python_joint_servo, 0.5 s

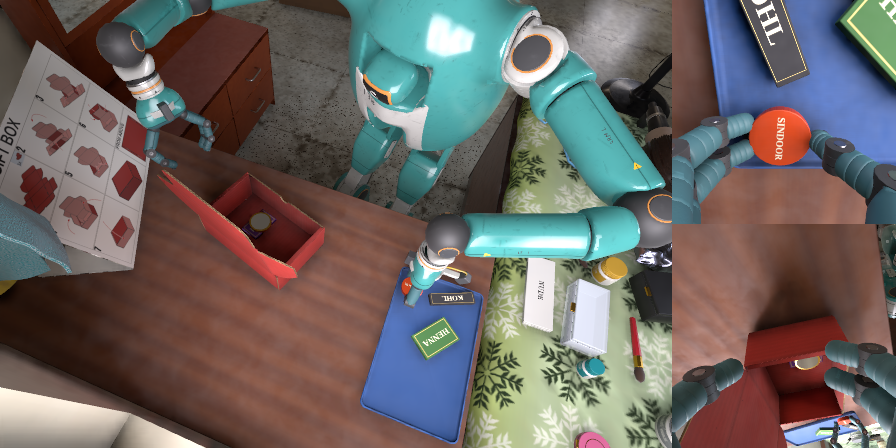R joints 69 65 -34 91 95 -91 -133, 530 -242 149, 0 37 -93, -99 15 6, 60, tips 0 -39 138, 12 38 139, -12 38 139. L joints 63 78 -58 119 76 -78 -108, 411 290 24, 1 0 -100, 96 27 1, 40, tips 0 27 145, 12 -31 146, -12 -30 146. Torso joints 433. Base. Camera 782 309 796, -43 -27 -86, -62 78 6
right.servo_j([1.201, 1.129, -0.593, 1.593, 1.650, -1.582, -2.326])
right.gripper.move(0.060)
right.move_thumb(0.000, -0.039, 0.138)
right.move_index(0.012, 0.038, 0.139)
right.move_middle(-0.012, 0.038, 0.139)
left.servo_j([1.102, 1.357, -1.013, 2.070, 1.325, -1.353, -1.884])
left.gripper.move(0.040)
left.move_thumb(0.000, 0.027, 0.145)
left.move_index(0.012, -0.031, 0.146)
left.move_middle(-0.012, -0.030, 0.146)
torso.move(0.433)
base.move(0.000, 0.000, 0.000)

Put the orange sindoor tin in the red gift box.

right.move_thumb(0.000, -0.040, 0.137)
left.servo_j([1.137, 1.394, -0.978, 2.106, 1.382, -1.393, -1.878])
left.gripper.move(0.026)
left.move_thumb(0.000, 0.019, 0.142)
left.move_index(0.012, -0.024, 0.146)
left.move_middle(-0.012, -0.021, 0.144)
